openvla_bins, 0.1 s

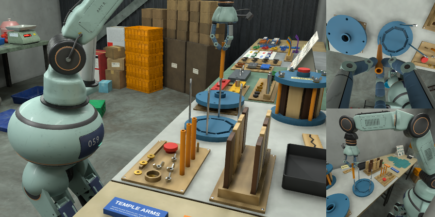R 231 -240 1283, 0 94 33, -63 26 -73, 9, tips 0 -16 146, 10 5 146, -10 4 146. Base. Camera 516, 0 -94 -33

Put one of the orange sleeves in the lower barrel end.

128 130 129 128 128 128 0 128 128 128 128 128 128 128 128 128 128 128 128
